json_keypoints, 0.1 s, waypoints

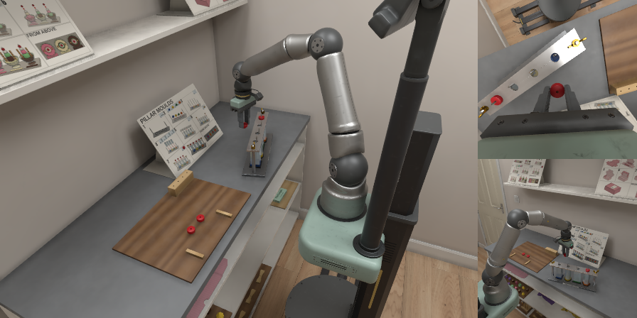R 499 -206 1025, 0 1 -100, 26 97 1, 28. Camera -29 874 1671, 38 -73 -57, -90 -43 -5
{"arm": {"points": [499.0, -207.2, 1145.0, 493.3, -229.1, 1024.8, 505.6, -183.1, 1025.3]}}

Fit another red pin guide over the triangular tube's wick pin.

{"arm": {"points": [493.4, -305.6, 1157.5, 490.7, -315.7, 1037.5, 495.7, -296.4, 1037.5]}}
